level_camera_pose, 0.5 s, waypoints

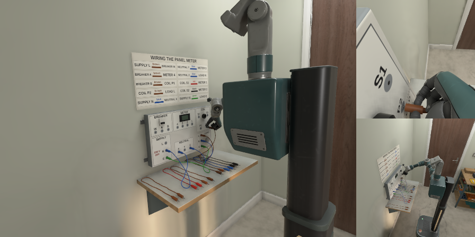R 198 277 1258, -58 75 32, 77 37 52, 1, tips 16 35 106, 19 56 108, 7 46 63, -10 43 55, -22 42 50. Base. Camera 474, -1 15 99, 100 6 0
R549569565442575532577537552001t500500500i500500500m500500500r500500500l500500500 B500500500

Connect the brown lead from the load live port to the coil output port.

R546568567442574533577537552000t505524484i505478484l501500500
